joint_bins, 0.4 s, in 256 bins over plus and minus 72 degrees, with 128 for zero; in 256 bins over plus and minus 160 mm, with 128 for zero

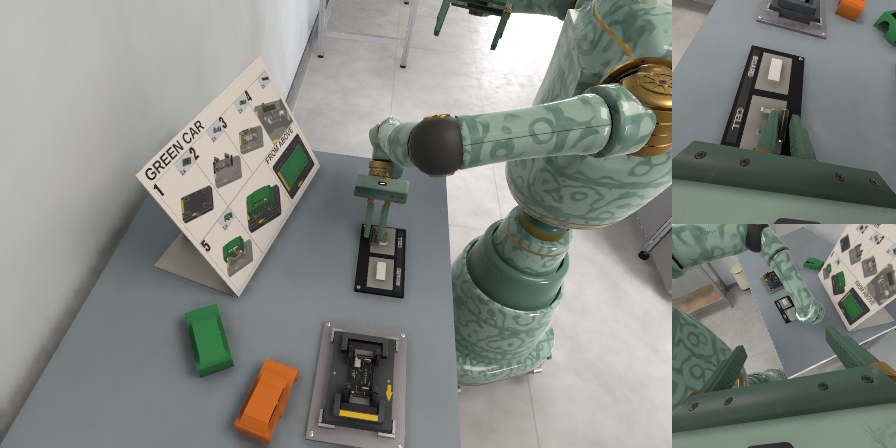R joints 63 42 -36 141 -115 86 -19, 330 -41 334, 12 81 -57, 99 -14 1, 110. L joints 88 25 -122 94 117 -128 37, 423 282 25, -6 73 -68, 100 9 0, 17. Torso joints 358. Base. Camera 390 909 746, 12 -65 -75, -97 -25 6

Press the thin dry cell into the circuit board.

128 128 128 128 128 128 128 255 132 130 127 132 131 127 129 0 128 128 128 128
